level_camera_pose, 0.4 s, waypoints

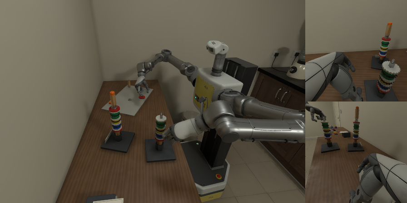R -50 590 1083, 41 86 -29, -60 1 -80, 36, tips 13 15 126, 16 87 128, 7 47 80, -11 43 71. L 98 479 499, -19 87 46, 92 0 38, 32, tips 14 -17 123, 16 -84 124, 7 -47 80, -11 -43 71. Base. Camera 710, 1 52 85, 100 -2 0
R488647521541586471440501420036t500500500i500500500m500500500r500500500 L525620375481587546592500538032t500500500i500500500m500500500r500500500 B500500500

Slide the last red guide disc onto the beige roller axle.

R477664554541587471440502420037r500500499 L524620375481587546592500538031t500501500i500500499
